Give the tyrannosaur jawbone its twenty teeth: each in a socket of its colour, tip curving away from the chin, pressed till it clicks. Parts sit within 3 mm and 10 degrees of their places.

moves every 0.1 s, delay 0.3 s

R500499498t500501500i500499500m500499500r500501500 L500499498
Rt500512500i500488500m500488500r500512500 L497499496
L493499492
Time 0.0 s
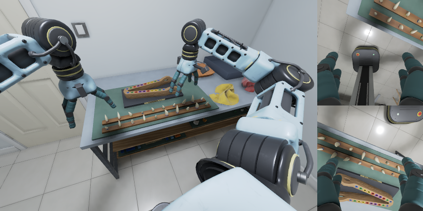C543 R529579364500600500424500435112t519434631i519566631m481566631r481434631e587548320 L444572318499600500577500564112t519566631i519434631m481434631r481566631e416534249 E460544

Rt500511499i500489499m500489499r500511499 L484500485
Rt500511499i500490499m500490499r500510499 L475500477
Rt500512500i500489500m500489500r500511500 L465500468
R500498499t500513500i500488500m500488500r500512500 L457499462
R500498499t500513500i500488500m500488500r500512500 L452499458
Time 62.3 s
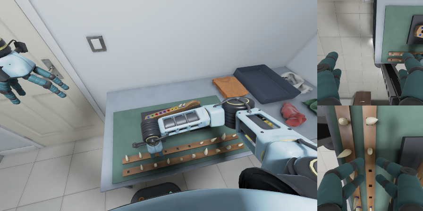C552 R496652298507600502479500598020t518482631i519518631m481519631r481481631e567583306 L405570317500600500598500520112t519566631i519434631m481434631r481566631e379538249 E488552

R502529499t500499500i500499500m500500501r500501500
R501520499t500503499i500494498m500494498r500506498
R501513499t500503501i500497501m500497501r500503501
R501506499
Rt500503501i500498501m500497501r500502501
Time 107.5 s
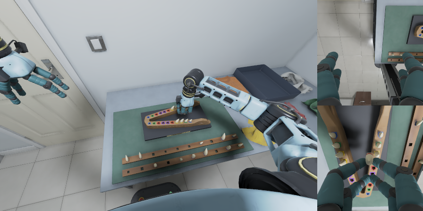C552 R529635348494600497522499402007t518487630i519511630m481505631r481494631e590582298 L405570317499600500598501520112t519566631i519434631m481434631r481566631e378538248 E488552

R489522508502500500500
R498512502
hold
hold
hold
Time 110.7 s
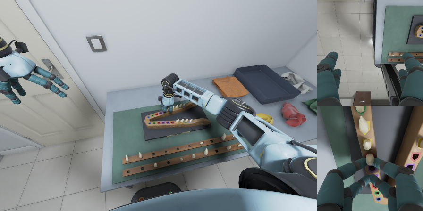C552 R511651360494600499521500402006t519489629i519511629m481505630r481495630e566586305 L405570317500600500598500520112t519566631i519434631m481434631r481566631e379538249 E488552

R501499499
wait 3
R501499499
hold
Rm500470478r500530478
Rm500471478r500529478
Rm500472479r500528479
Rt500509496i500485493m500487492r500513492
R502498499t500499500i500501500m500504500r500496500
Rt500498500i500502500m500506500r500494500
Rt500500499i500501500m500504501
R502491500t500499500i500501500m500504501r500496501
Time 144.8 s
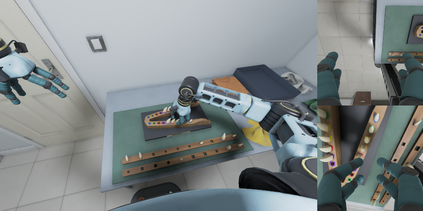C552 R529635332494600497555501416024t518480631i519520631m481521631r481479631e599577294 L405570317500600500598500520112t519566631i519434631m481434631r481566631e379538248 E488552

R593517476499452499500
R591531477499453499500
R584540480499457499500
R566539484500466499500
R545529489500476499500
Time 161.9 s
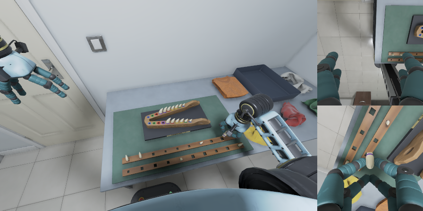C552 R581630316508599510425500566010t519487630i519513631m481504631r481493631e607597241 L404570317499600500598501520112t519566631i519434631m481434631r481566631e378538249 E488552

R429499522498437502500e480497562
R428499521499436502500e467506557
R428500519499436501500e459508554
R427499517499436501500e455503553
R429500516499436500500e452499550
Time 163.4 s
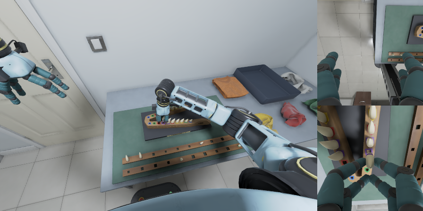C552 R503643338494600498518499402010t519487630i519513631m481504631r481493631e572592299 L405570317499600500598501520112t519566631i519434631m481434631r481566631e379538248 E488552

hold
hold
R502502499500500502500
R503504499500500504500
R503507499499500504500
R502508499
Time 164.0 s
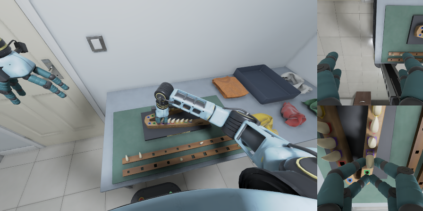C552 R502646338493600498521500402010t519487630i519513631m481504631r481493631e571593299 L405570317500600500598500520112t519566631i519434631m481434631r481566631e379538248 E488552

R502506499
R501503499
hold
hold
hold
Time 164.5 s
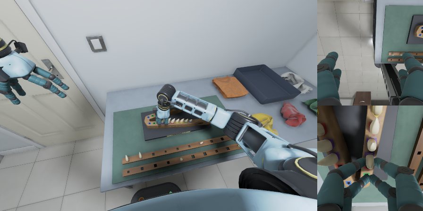C552 R502649338489599497521500402010t519487630i519513631m481504631r481493631e573594297 L405570317500600500598500520112t519566631i519434631m481434631r481566631e379538249 E488552

R501503499t500515493i500477488m500478486r500523486
R501507499t500521489i500469481m500470479r500530479
R501511499m500470478r500531479
R501512499i500468480
R500515499i500469481
R500517499
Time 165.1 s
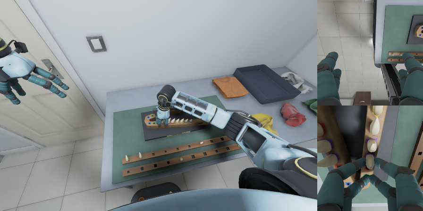C552 R502650338489599497521500402009t519488630i519512630m481504630r481494630e573595297 L405570317500600500598500520112t519566631i519434631m481434631r481566631e379538249 E488552

R500517499
R500514499
R500506499
R500499499
R500497499
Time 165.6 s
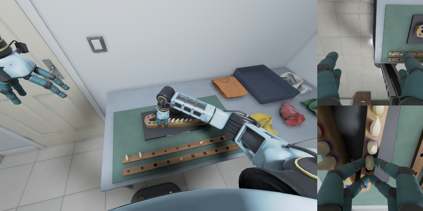C551 R502652340490600498521501402008t519488629i519512629m481504630r481494630e572595299 L404570317500600500598500520112t519566631i519434631m481434631r481566631e379539250 E488552

hold
R500498498
hold
hold
hold
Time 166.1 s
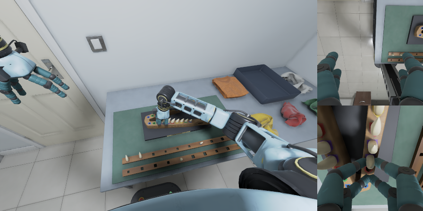C552 R502651338490599497521499402008t519488629i519513630m481504630r481494630e572594297 L405570317500600500598501520112t519566631i519434631m481434631r481566631e379538249 E488552

Rt500516493i500475487m500476485r500524485
Rt500505498i500491497m500491496r500509496
Rt500499500i500501500m500501500r500499500
R500500499t500497500i500503500m500503500r500497500
hold
R501500499
R501498499t500496500i500505500m500507500r500493500
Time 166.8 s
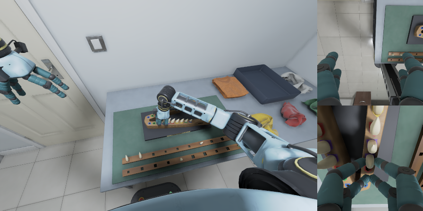C552 R502651338489599497521500402012t519486630i519514630m481506631r481492631e573595297 L405570317499600500598501520112t519566631i519434631m481434631r481566631e379538248 E488552

R501488499i500503500m500512500r500490500
R500478498500498500500t500497501i500503501
R496475490500491500500m500508500r500494500
R489479478500482500500t500499501
R479488461501466500500i500501500
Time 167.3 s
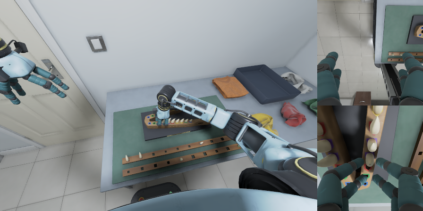C552 R502649338489599497521500402021t519481630i519518630m481514631r481484631e573594297 L405570317500600500598500520112t519566631i519434631m481434631r481566631e379538248 E488552

R471494446501453499500
R466498437501444499500e478504502
R465499434501441499500
R466500435501440499500
R468502437501440499500
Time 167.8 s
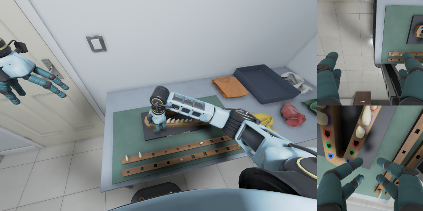C552 R494642324492600495560501420024t519480631i519520631m481520631r481480631e571593299 L405570317499600500598501520112t519566631i519434631m481434631r481566631e379538248 E488552

R470511442500444499500
R474520449500451500500
R482525464500465500500
R491523479500480501500
R497516492500492501500
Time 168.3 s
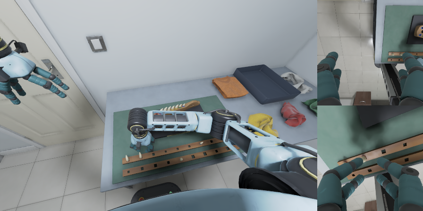C552 R480645297500600493600499496024t519480631i519520631m481520631r481480631e558594300 L405570317500600500598501520112t519566631i519434631m481434631r481566631e379538249 E488552

hold
hold
hold
hold
R502513499
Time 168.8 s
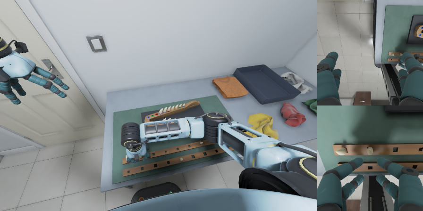C552 R476652290502600493598500521024t519480631i519520631m481520631r481480631e552595299 L405570317500600500598501520112t519566631i519434631m481434631r481566631e379538249 E488552

R502526499500501500500
R503531499t500504499i500495499m500495499r500505499
R502527499t500502500i500498500m500498500r500502500
R501519499t500504499i500495499m500495499r500505499
R501513499t500503501i500497501m500497501r500503501
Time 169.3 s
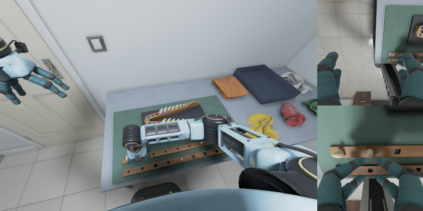C552 R477658290502600493598500521024t519480631i519520631m481520631r481480631e552596298 L405570317500600500598500520112t519566631i519434631m481434631r481566631e379538249 E488552

R501506499t500504501i500497501m500497501r500503501
Rt500504501i500497501m500497501r500503501
Rt500505500i500496500m500495500r500504500
Rt500506500i500495500m500495500r500505500
Rt500501500i500499500m500495500r500505500
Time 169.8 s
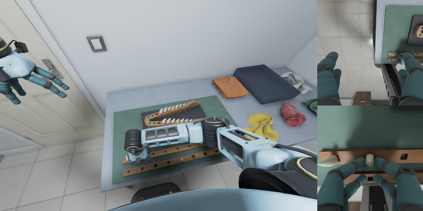C552 R477665289502600493598500520013t519486631i519515631m481515631r481485631e551598296 L405570317500600500598500520112t519566631i519434631m481434631r481566631e379538249 E488552

Rt500500499i500500499m500495500r500505500
Rm500495500r500505500
Rt500503499i500497499m500499500r500501500
Rt500507498i500491497m500495497r500505497
Rt500508497i500488496m500492496r500508496
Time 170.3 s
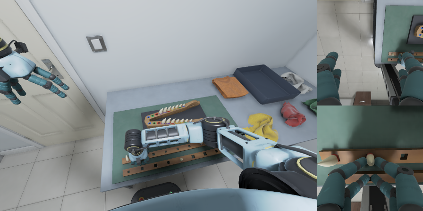C552 R477665289502600493598500520011t519487632i519515632m481509631r481491631e551598296 L405570317500600500598500520112t519566631i519434631m481434631r481566631e379538249 E488552

Rm500492496
R501498499i500488496
R501488500e501500500
R501475502500502500500t500507497m500492496r500507496
R504460511500509500500i500488495r500508496
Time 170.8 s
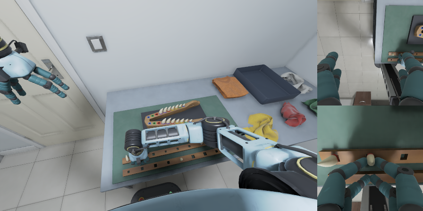C552 R477665289502600493598500520009t519489631i519514631m481506630r481494630e552598296 L405570317500600500598500520112t519566631i519434631m481434631r481566631e379538249 E488552

R507451523500518500500t500508497i500487495m500491496r500509496
R512454544500533500500t500509497i500485494m500490495r500510495
R516464563500547500500t500510496i500484493m500488494r500512494
R519479577500556500500t500511495i500482492m500487493r500513493
R520490582500559500500
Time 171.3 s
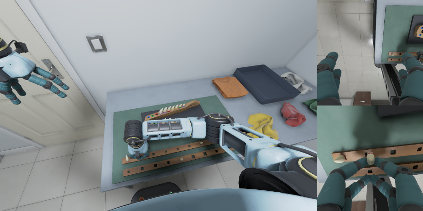C552 R477653293501600493599500511008t519489631i519513631m481506630r481494630e554596298 L405570317500600500598500520112t519566631i519434631m481434631r481566631e379538249 E488552

R522497584500560500500
R523499585501560500500t500510496
R523501581501556500500
R521504572501550499500
R516507551501535500500
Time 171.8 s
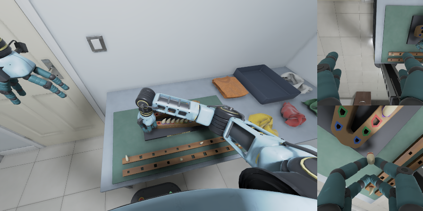C552 R484644324495600494578500437007t519490631i519513631m481505630r481494630e559592302 L405570317500600500598500520112t519566631i519434631m481434631r481566631e379538249 E488552

R509509528501521500500
R505507511
hold
hold
R501500499501500500500
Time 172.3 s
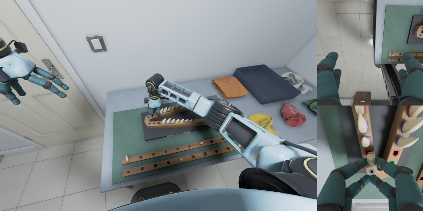C552 R492646352493600497522499402007t519490631i519513631m481505630r481494630e555588304 L405570316500600500598500520112t519566631i519434631m481434631r481566631e379538248 E488552

hold
hold
R500500500499500499500
R499500501497500499500
R499501501
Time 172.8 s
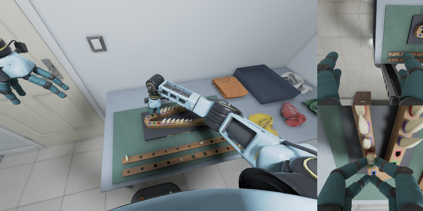C552 R492647353493600499521500402007t519490631i519513631m481505630r481494630e555588304 L405570317500600500598500520112t519566631i519434631m481434631r481566631e379538248 E488552

R500502500
R501505500
R501507499
R501506499
hold
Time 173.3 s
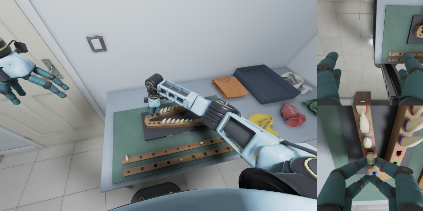C552 R492647354494600496521497402007t519490631i519513631m481505630r481494630e553587305 L405570317500600500598500520112t519566631i519434631m481434631r481566631e379538248 E488552

hold
hold
R501503499t500512495i500478489m500484491r500516491
R501507499t500519490i500469481m500474483r500526483
R501511499t500521488i500466478m500471480r500528480
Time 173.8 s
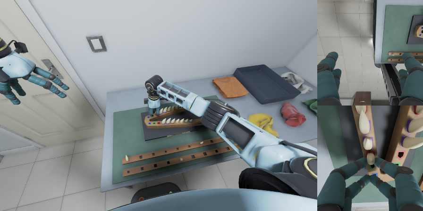C552 R491649354494600496521497402007t519490631i519513631m481505630r481494630e552587305 L405570317500600500598500520112t519566631i519434631m481434631r481566631e379538248 E488552

R501512499
R502514499t500521489
R502516499r500528481
R502516499
R502514499
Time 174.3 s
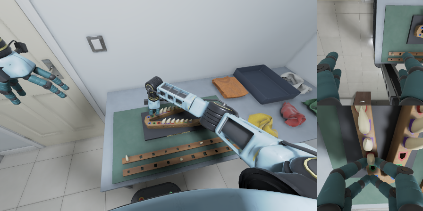C552 R491652354494600496521498402006t519491630i519512631m481505630r481495629e551588305 L405570317500600500598500520112t519566631i519434631m481434631r481566631e379539249 E488552

R502506499
R502499499t500521489i500467481
R502497499e504504498
R502497499
hold
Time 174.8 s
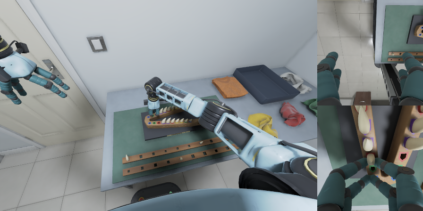C551 R491652355495600497521498402006t519491630i519512630m481505630r481495629e550587306 L405570317500600500598500520112t519566631i519434631m481434631r481566631e379539250 E488552

hold
R502498499
hold
hold
Rt500511495i500482492m500484492r500515492
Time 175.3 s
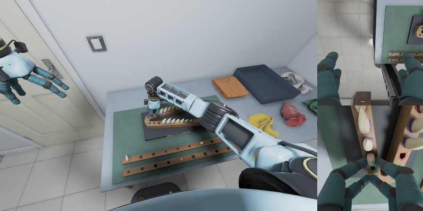C552 R491651354494600496521497402006t519491630i519513631m481505630r481495629e551588304 L405570317500600500598500520112t519566631i519434631m481434631r481566631e379538248 E488552

Rt500499500i500499500m500501500r500501500
Rt500498500i500502500m500502500r500498500
Rt500497500i500503500m500503500r500496500
R501500499
R501500499
Rm500504500r500497500
Rt500499501i500499500m500505501r500496501
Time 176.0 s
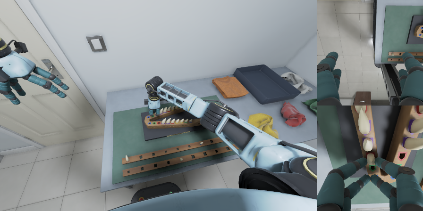C552 R492651354494600496521497402012t519487630i519516631m481508630r481492630e551588304 L405570317500600500598500520112t519566631i519434631m481434631r481566631e379538248 E488552

R501493499t500494501i500503500m500509501r500491501
R501483499m500508501
R498476493500496500500
R493476482500489500500
R484483464500478500500
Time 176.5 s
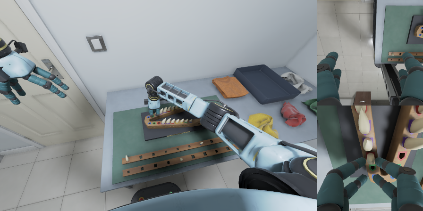C552 R492650354494600496521497402017t519484631i519517631m481515631r481485631e551588304 L405570317500600500598500520112t519566631i519434631m481434631r481566631e379538248 E488552

R473491442500464500500r500499500
R465496426500453500500
R461499417500447501500
R461500415500445501500
R462501415500444501500
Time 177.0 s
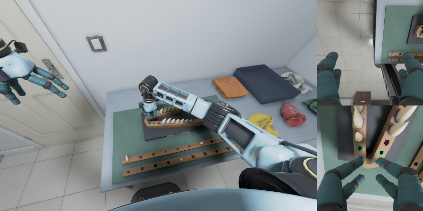C552 R485642340495600495549498413022t519481631i519519631m481519631r481481631e554588304 L405570316500600500598500520112t519566631i519434631m481434631r481566631e379538248 E488552

R463506417499445501500e469507489
R464516419499445501500e464508485
R469524429499452501500
R476526446499462501500
R485520465499476501500
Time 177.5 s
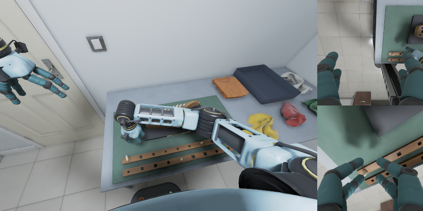C552 R468644304500600494597499477022t519481631i519519631m481519631r481481631e546591301 L405570317500600500598500520112t519566631i519434631m481434631r481566631e379538249 E488552

R493511483499488501500
hold
hold
R501500499
hold
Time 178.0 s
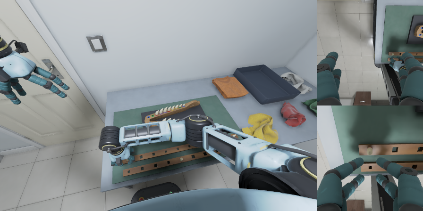C552 R460652286502600494598499521022t519481631i519519631m481519631r481481631e535594296 L405570317500600500598500520112t519566631i519434631m481434631r481566631e379538249 E488552

hold
R500513498502499497500
R500525498503498494500t500501500i500499500m500498500r500501500
R500531498503498494500t500505499i500494498m500493498r500506499
R501527499t500501500i500499500m500499500r500502500
R502519499
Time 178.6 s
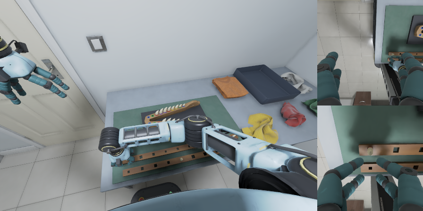C552 R459655286504600494598498522022t519481631i519519631m481519631r481481631e534594295 L405570317500600500598500520112t519566631i519434631m481434631r481566631e379538249 E488552

R503512500t500505500i500497500m500496500r500504500
R503506500t500505500i500496500m500495500
R502503500t500505500i500496500r500504500
Rt500505500i500496500m500495500r500504500
Rt500500499i500501500m500495500r500504500
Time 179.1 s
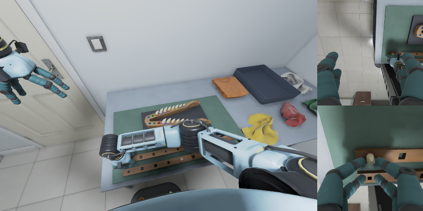C552 R460665286508600496597493523014t519485631i519516631m481515631r481485631e530596292 L405570317500600500598500520112t519566631i519434631m481434631r481566631e379538249 E488552

Rt500499499m500495500r500504500
Rm500495500r500504501
Rr500504500
Rt500499500r500505500
Rt500502500i500495499m500496498r500504498
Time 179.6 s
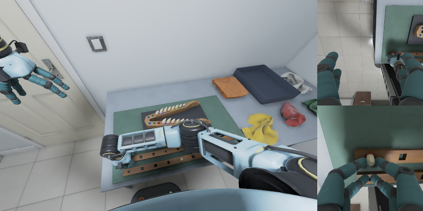C552 R460665286508600496597493523012t519487631i519515631m481507631r481491631e531596292 L405570317500600500598500520112t519566631i519434631m481434631r481566631e379538249 E488552

Rt500506498i500489496m500489495r500510495
Rt500510496i500484493m500484491r500515492
R501497499t500510496r500515492
R501488499i500486494m500484492
R502475501500501500500
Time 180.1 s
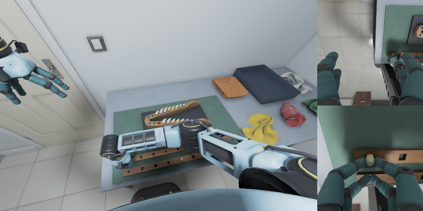C552 R460665286508600496597493523009t519488631i519513630m481505631r481494631e531596291 L405570317500600500598500520112t519566631i519434631m481434631r481566631e379538249 E488552

R507460508500508500500
R515450519500518501500e519493516
R527453536500534501500
R538463551500548502500
R546479562500557502500
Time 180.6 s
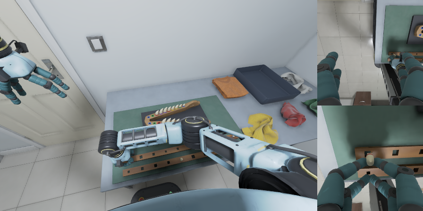C552 R461656287507600496598494518008t519488630i519512630m481505631r481494631e532594294 L405570317500600500598500520112t519566631i519434631m481434631r481566631e379538249 E488552

R549490567500561502500
R550498569500562502500
R550500569501561502500
R549502566502557501500e534502497
R545503559502550501500
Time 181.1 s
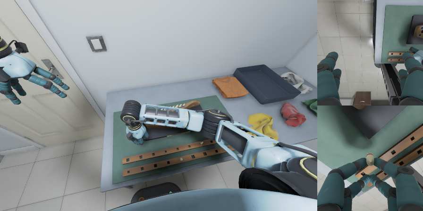C552 R477644311499600493584497446008t519488630i519512630m481505631r481494631e551593300 L405570317500600500598500520112t519566631i519434631m481434631r481566631e379538249 E488552

R532506541502536500500
R519509523502521500500
R508507509
hold
R501501500
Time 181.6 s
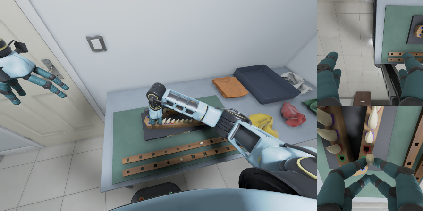C552 R494645336493600497525499403007t519489630i519512630m481505631r481494631e565594299 L405570317500600500598500520112t519566631i519434631m481434631r481566631e379538248 E488552

hold
hold
R499501499501502494500
R497502500502503489500
R497503500502503489500
R498503500
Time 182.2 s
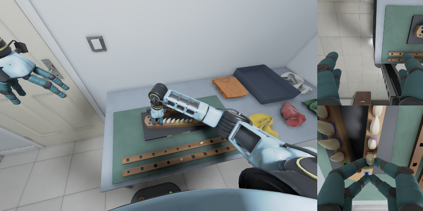C552 R496647338493600499521500402007t519489630i519512630m481505631r481494631e566594299 L405570317500600500598500520112t519566631i519434631m481434631r481566631e379538248 E488552

R500505499
R502507499
R502506499
hold
hold
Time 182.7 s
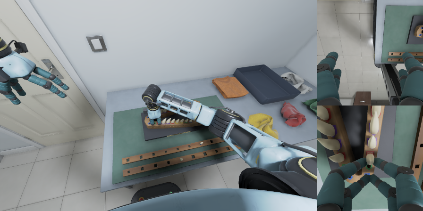C552 R495648338505600501518500402007t519489630i519512630m481505631r481494631e560593300 L405570317500600500598500520112t519566631i519434631m481434631r481566631e379538248 E488552

hold
hold
R503501499
R503499499
R503496500
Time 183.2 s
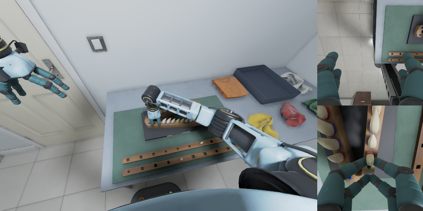C552 R495649338505600501518500402007t518489630i519512630m481505631r481494631e560594301 L405570317500600500598500520112t519566631i519434631m481434631r481566631e379539249 E488552

R502493500
hold
hold
R501498498
hold
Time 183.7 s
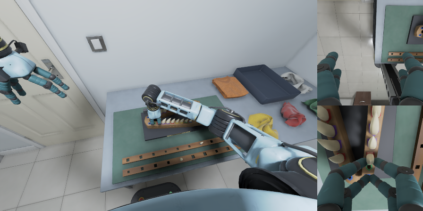C552 R495648338505600501518500402007t518489630i519512630m481505631r481494631e560593301 L405570317500600500598500520112t519566631i519434631m481434631r481566631e379538248 E488552

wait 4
R502499499
hold
hold
hold
R500500499499500503500
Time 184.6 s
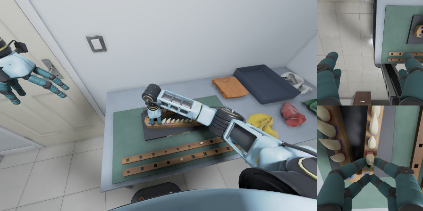C552 R495647338504600501518500402007t518489630i519512630m481505631r481494631e560593301 L405570317500600500598500520112t519566631i519434631m481434631r481566631e379538248 E488552

R500501499499500506500
hold
R501502499
R501506499
R501509499t500507497i500490496m500487493r500513494
